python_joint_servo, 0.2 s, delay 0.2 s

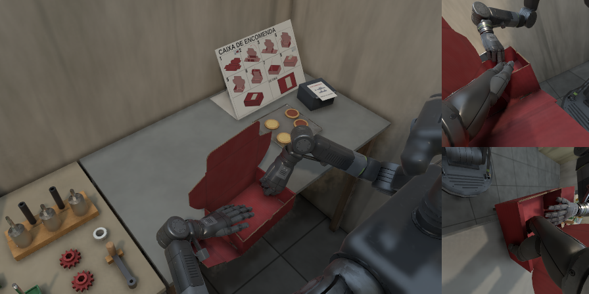R joints 31 25 -34 103 55 -88 -89, 451 -114 875, 52 -5 -85, -46 82 -33, 4, tips 18 38 123, 20 61 125, 5 53 121, -10 40 59, -21 41 54. L joints 23 25 -22 85 88 -87 -65, 389 109 848, -19 -35 -92, -5 94 -35, 28, tips 51 -105 74, 27 -143 96, 4 -153 102, -17 -145 97, -40 -123 85. Torso joints 350. Base. Camera -52 498 1838, 55 -44 -71, -62 -78 0
right.servo_j([0.546, 0.443, -0.595, 1.791, 0.961, -1.540, -1.557])
right.gripper.move(0.004)
right.move_thumb(0.018, 0.038, 0.123)
right.move_index(0.020, 0.061, 0.125)
right.move_middle(0.005, 0.053, 0.121)
right.move_ring(-0.010, 0.040, 0.059)
right.move_little(-0.021, 0.041, 0.054)
left.servo_j([0.406, 0.435, -0.376, 1.482, 1.536, -1.516, -1.138])
left.gripper.move(0.028)
left.move_thumb(0.051, -0.105, 0.074)
left.move_index(0.027, -0.143, 0.096)
left.move_middle(0.004, -0.153, 0.102)
left.move_ring(-0.017, -0.145, 0.097)
left.move_little(-0.040, -0.123, 0.085)
torso.move(0.350)
base.move(0.000, 0.000, 0.000)

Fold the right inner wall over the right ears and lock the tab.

right.servo_j([0.545, 0.443, -0.596, 1.789, 0.956, -1.539, -1.555])
right.gripper.move(0.000)
right.move_thumb(0.016, 0.069, 0.106)
right.move_index(0.020, 0.040, 0.116)
right.move_middle(0.005, 0.044, 0.116)
right.move_ring(-0.011, 0.042, 0.056)
right.move_little(-0.022, 0.042, 0.051)
left.servo_j([0.406, 0.431, -0.382, 1.459, 1.537, -1.521, -1.138])
left.gripper.move(0.029)
left.move_thumb(0.051, -0.105, 0.075)
left.move_index(0.027, -0.144, 0.096)
left.move_middle(0.004, -0.154, 0.102)
left.move_ring(-0.017, -0.145, 0.098)
